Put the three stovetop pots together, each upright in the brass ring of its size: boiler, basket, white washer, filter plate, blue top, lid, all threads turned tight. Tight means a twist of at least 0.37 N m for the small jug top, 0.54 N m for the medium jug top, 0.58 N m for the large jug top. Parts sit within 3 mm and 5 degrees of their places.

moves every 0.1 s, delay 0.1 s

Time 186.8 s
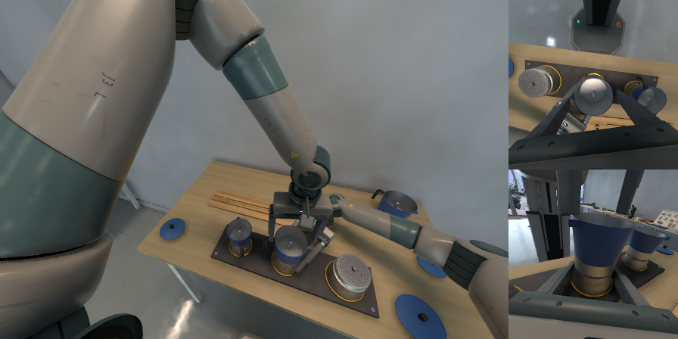C539 R526649315425534443439500579088e625600288 L528619316500600500400500494112e474486325

L499504500500436500500
L499516500500457500500
L499524500
L499520499
hold
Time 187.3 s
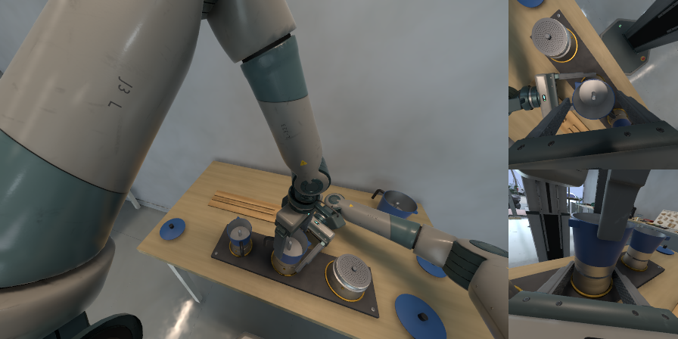C539 R526649315425534443439500579088e625600289 L528624317500600500427500432112e486481315

hold
hold
hold
L499499500500500500460
L499499500500500500460
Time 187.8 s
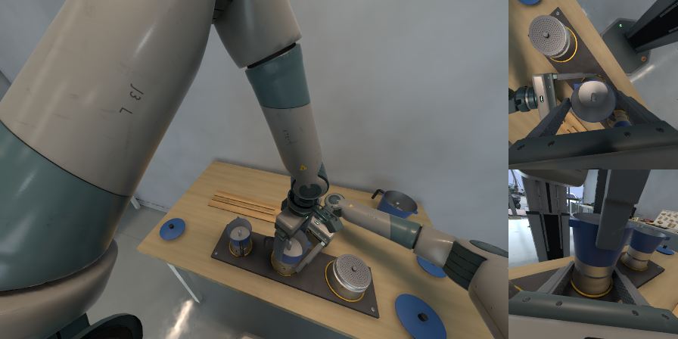C539 R526649315425534443439500579088e625600289 L528625316500600500427500432112e488482314

L499499500500500500460
L499500500500500500490
L499500500500502500490
L499500499500518500490e487510519
L499500499500541500500e471522539
L499500500500559500500
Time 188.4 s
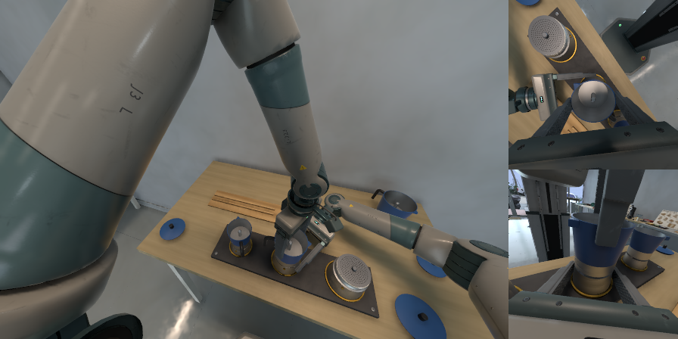C539 R526649315425534443439500580088e625600289 L528625317500600500424500435098e488483316

L498500500499567500500
L499500500499569499500
R499500499 L499500499500570499500
L499500500500570499500
L500500500500570499500
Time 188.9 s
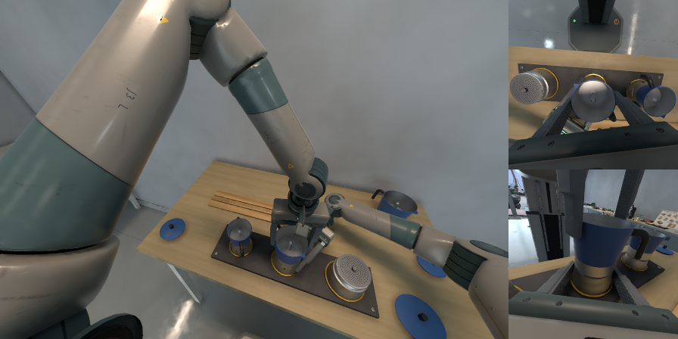C539 R526649315425534443439500579088e625600288 L528625316500600500402500520098e475493331

L500500500500570500500
L500500500500570500500e486524519
L500500499500570500500
L500501499500570500500e489520515
L500501499500570499500
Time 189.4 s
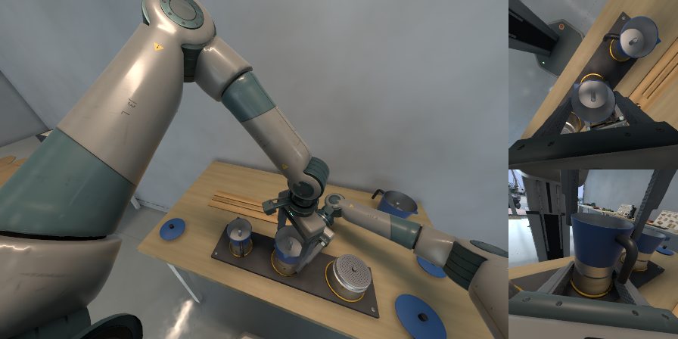C539 R526649315425534443439499579088e625600288 L528625316500600500466500594098e468503340

L500501499500570499500e490519512
L500500499500570500500
L500500499500570500500e494517509
L500500499500570500500
L500500499500570499500e492516509
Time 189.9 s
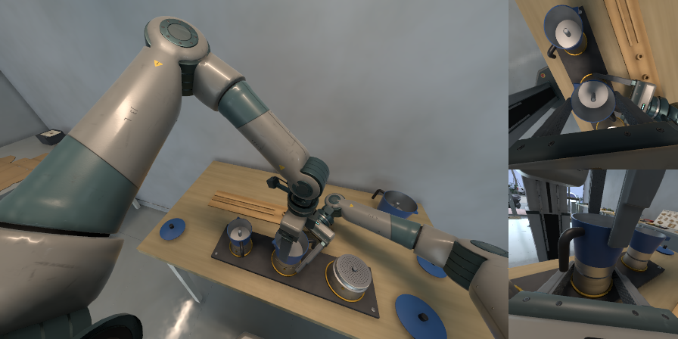C539 R526649315425534443439499579088e625600288 L528625316500600500562500579098e464510344

L500500499500570499500
L500500498500570499500e494514507
L500500498500570500500
L500500498500569500500
L500500498500557500500e496512505
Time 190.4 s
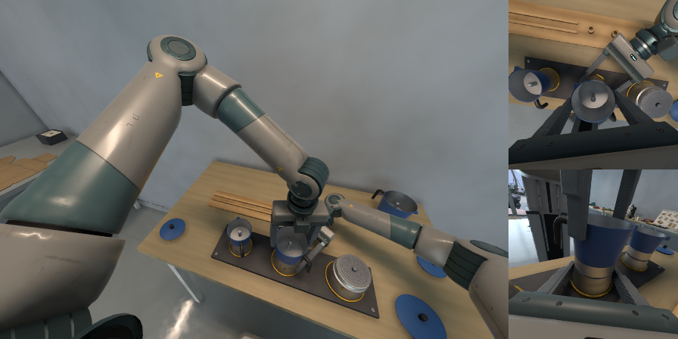C539 R526649315425535443439500579088e625600288 L528626317500600500599500490098e462515347

L499500498500543500500
L499500498500530500500
L499500498500525500500
L499500499500523500500
L499500499500523500500e499504502
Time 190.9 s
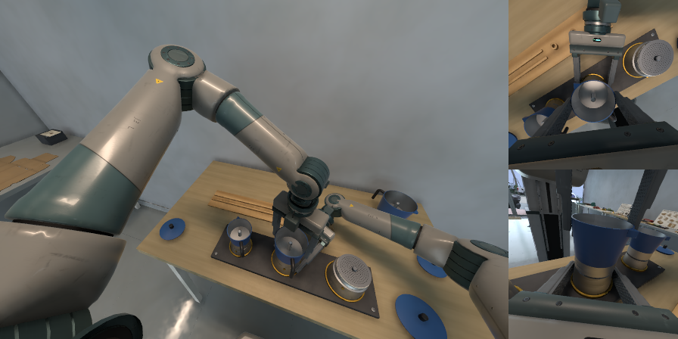C539 R526649315425534443439500579088e625600288 L528625316500600500574500432098e460519349

L499500499500523500500
L499500499500522500500
L499500499500517500500
L499500499500511500500
hold
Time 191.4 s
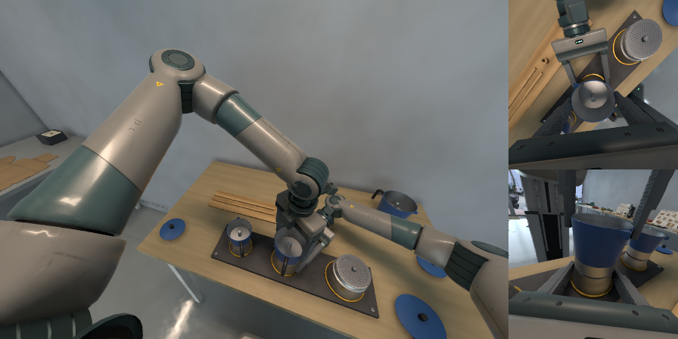C539 R526650315425534444440500580088e625600288 L528626317500600500551500414098e460520350

hold
hold
hold
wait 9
R499499499500497500526
R500499499
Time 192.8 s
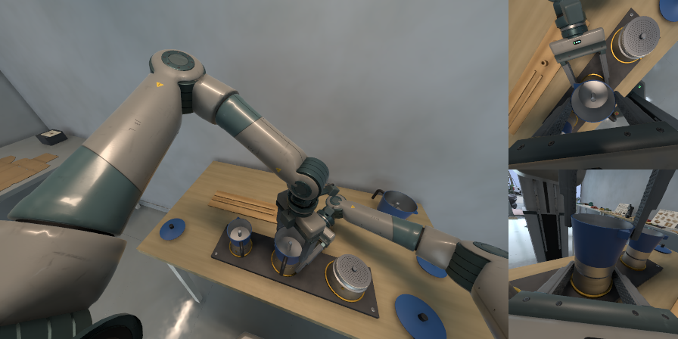C539 R526650315424534445441500581089e626600287 L528626317500600500548500412098e460520350

hold
R502498501
R508495506
R516491513
R529485522
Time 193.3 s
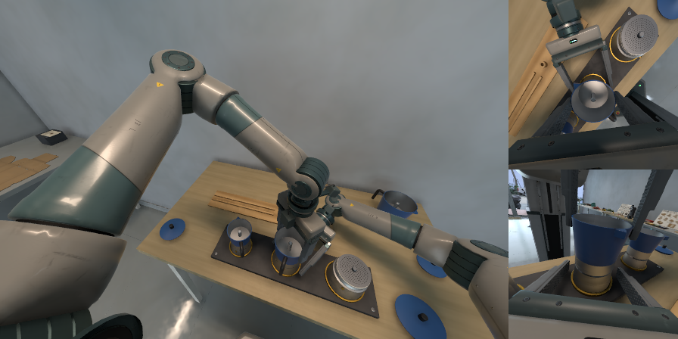C539 R527649316425534443439500579114e625600288 L528626316500600500546500411098e460520350

R539481529
R542480529500501497500
R541483525500502494500
R545485521501503487500
R552486520501505481500e517462502
